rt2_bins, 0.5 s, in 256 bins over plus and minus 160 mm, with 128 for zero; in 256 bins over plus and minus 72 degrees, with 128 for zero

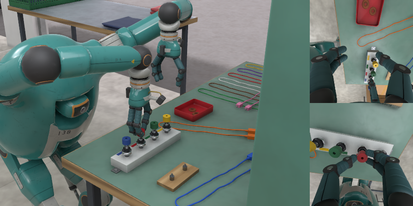R 434 33 96, 0 1 -100, 26 -97 -1, 19, tips 0 -18 145, 12 18 146, -12 17 146. L 358 258 175, 1 0 -100, 100 2 1, 69, tips 0 44 145, 12 -43 147, -12 -42 147. Base. Camera 1192 -771 704, -60 68 -42, 75 66 0

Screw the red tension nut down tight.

0 128 129 128 128 128 130 204 128 127 128 128 131 128 128 131 128 128 128 128 128 128 128 115 128 128 128 128 128 128 128 128 128 128 128 128
